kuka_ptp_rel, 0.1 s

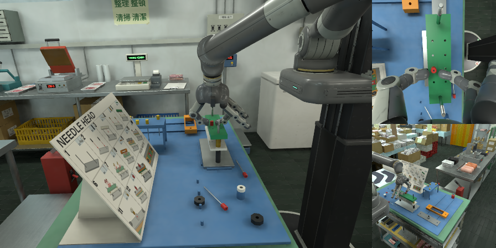R joints -81 64 -74 124 -105 -65 -5, 453 77 145, -3 -31 -95, -100 7 1, 19, tips 0 -23 157, 30 124 157, 0 20 160, -30 125 157. Torso joints 884. Base. Camera 541 902 458, 1 -94 -35, -100 0 -3

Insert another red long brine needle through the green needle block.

PTP_REL {A1 -0.12, A2 -0.14, A3 -0.21, A4 -0.01, A5 -0.18, A6 -0.18, A7 0.16}
GRIP(19.6)
